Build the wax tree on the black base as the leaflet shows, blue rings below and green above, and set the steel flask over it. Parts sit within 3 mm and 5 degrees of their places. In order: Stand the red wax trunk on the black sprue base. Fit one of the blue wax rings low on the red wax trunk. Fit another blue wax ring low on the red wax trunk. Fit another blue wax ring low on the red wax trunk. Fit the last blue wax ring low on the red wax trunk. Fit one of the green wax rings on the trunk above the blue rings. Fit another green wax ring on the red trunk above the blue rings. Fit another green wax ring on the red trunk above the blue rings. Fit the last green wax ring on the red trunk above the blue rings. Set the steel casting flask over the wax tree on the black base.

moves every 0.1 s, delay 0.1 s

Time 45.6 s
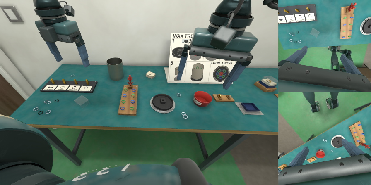C544 R544553315500600500406500534110e602511269 L441554344500600500594500466110e390505289 E519543

hold
B504502505
B512506519
B524512537
B533517552
B539521560
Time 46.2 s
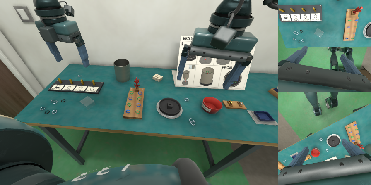C544 R544553315500600501406499534110e603511265 L441554344500600501594501466110e391505290 E519543

B540521562
B537519558
B530516547
B520511532
B509505514
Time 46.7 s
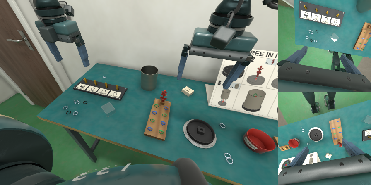C544 R544553315500600500406500534110e603511266 L441554344500600500594500466110e391505289 E519543

hold
hold
hold
hold
hold
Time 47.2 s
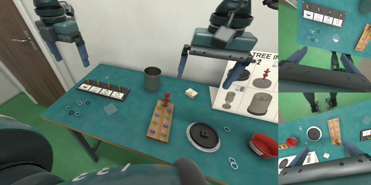C544 R544553315500600500406500534110e602511269 L441554344500600500594500466110e390505289 E519543

hold
E499500
E484502
E455507
E423512
E400515
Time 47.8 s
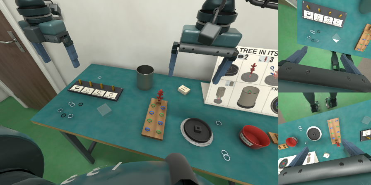C545 R535552320500600500403500524110e597510279 L429554337500600500597500477110e384505277 E513544

E395515
E410513
E441509
hold
hold
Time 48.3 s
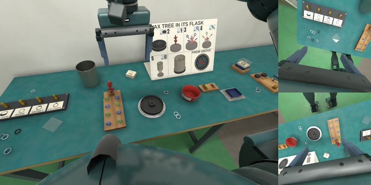C549 R490551326500600500403500477110e564509318 L388552294500600500597500523110e374503220 E487548

hold
hold
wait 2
R497503502499509502460
R493507505499519504460
R489510508499527506460
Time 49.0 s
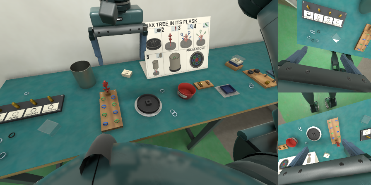C549 R487551326498600500402498481108e562509320 L387552292500600500597500525110e375503218 E485548

R487511509498532507463
R487512510498534507500
R487512510498534507500
R487511510498535508500e502500500
R487511511498535508500e502498499
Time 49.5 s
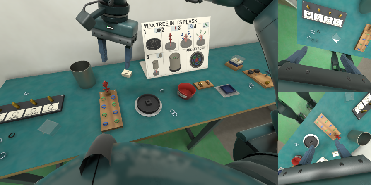C549 R480557331486599501409487539063e562512321 L387552292500600500597500525110e375503217 E485548

R487511511498534508500
R487512511498534507500
R488512511498535507500
R488511511499535507500
R488511511499535507500
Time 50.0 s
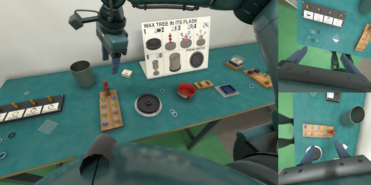C549 R473564337475596510455479587062e561512321 L387552292500600500597500525110e375503217 E485548

R488511511498535508500
R489512511498534508500
R489512512498535507500e487496499
R489511512498535507500e483494498
R489511511498535508500e483498499
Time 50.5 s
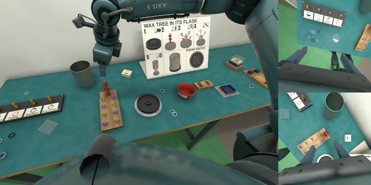C549 R467570344474593525521481596062e556511321 L387552292500600500597500525110e375503217 E485548

R490512511498535508500
R490512512498535507500
R490511511498535507500
R491512510498534507500
R492513509499531507500
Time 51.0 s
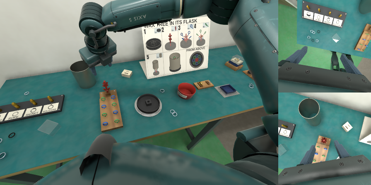C549 R461577350481591536578491562062e545511321 L387552292500600500597500525110e375503217 E485548

R493514508499527506500
R495518506499518504500
R497521502499508502500
R499516501500503500500
R500509500
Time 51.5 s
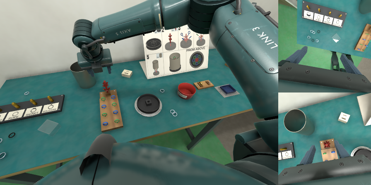C549 R458586354489591540596500526062e536516321 L387552292500600500597500525110e375503217 E485548

R500504499
hold
hold
hold
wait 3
R502509501500500501460
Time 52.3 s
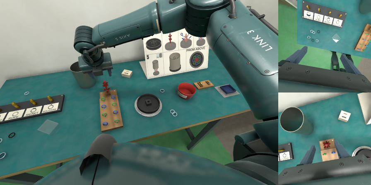C549 R458588354490591541597500525062e535518321 L387552292500600500597500525110e375503217 E485548

R503518501500500501460e500506502
R502521501500500500460e497507501
R500518500500500500468
R500513500
R500508500
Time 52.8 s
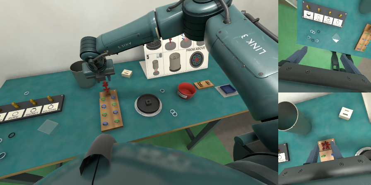C549 R459596354489591541597500525034e535521321 L387552292500600500597500525110e375503217 E485548

hold
R500501500
R500500500500500500489
hold
hold
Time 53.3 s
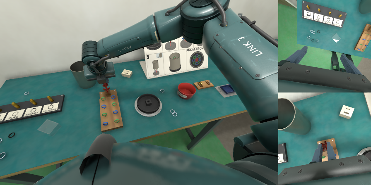C549 R459598354489591541597500525011e534522322 L387552292500600500597500525110e375503217 E485548

hold
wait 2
R500491500
R501480500
R502470500
R507466498
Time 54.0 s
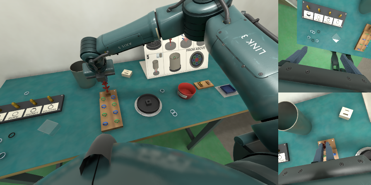C549 R459594354489591541597500525009e535520321 L387552292500600500597500525110e375503217 E485548

R521467493
R537472489
R546483486
R549494484e547486496
R551502483e548491494
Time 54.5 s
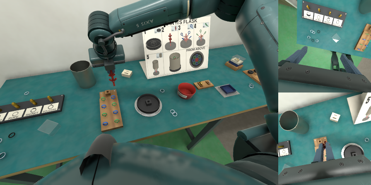C549 R473579350489590541597501525009e551509320 L387552292500600500597500525110e375503218 E485548

R551507483499500500500e548497493
R551511484e547501491
R549512485
R542513486
R533512488
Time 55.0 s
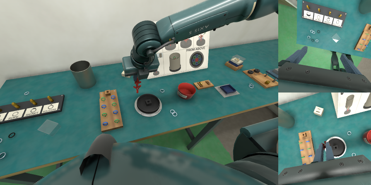C549 R501582341488591541597501526009e578508316 L387552292500600500597500525110e375503217 E485548

R520514493
R509515497
R503513499
R500508500
R500504500
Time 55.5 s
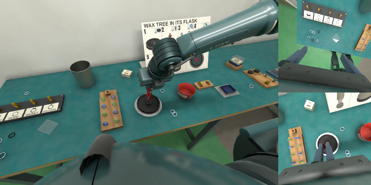C549 R511590337489591540597501525009e587512314 L387552292500600500597500525110e375503217 E485548

R500501500
hold
hold
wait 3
R501502500
R502504501
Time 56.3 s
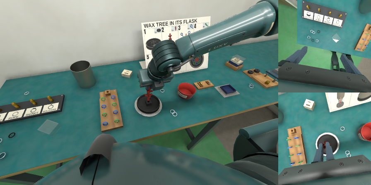C549 R511591337489591541597500525009e587513314 L387552292500600500597500525110e375503217 E485548

R502504501
R500504500
R500504500
R500504500
R500505500e496498501
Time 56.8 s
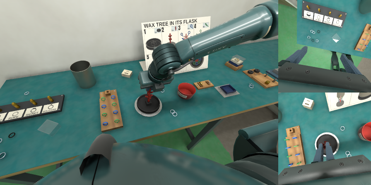C549 R511593338489591541597500525009e587514315 L387552292500600500597500525110e375503217 E485548

R500506500e496498501
R499506500e497502502
R500507500e498504502
R500506500e498504502
R500505500
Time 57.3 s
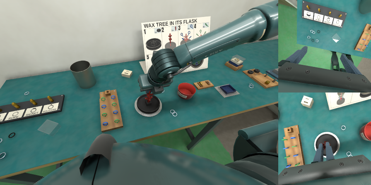C549 R511597338489591541597500525009e585514316 L387552292500600500597500525110e375503217 E485548

R500503500
R500502500
hold
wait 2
R500500500499500499513
hold
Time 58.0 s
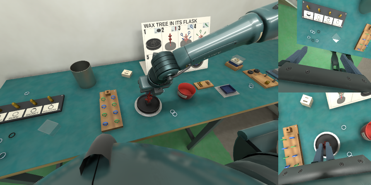C549 R511598338489591540597500525009e585516316 L387552292500600500597500525110e375503217 E485548

R500500500500500500500
hold
hold
hold
hold
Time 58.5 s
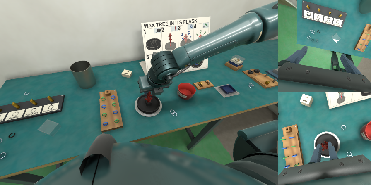C549 R511598338490591540597500525022e585516316 L387552292500600500597500525110e375503217 E485548

hold
hold
hold
hold
hold
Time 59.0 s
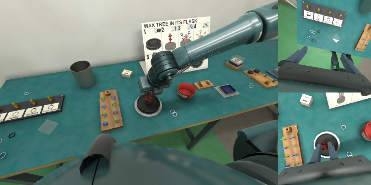C549 R511598338490591540597500525022e585516316 L387552292500600500597500525110e375503217 E485548

hold
hold
hold
hold
hold
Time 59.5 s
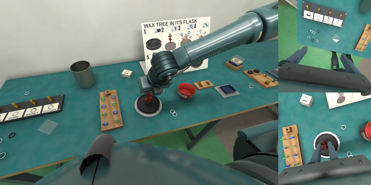C549 R511598338490591540597500525022e585516316 L387552292500600500597500525110e375503217 E485548

hold
hold
hold
hold
hold
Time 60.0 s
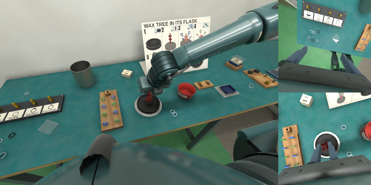C549 R511598338490591540597500525022e585516316 L387552292500600500597500525110e375503217 E485548

hold
hold
hold
hold
hold
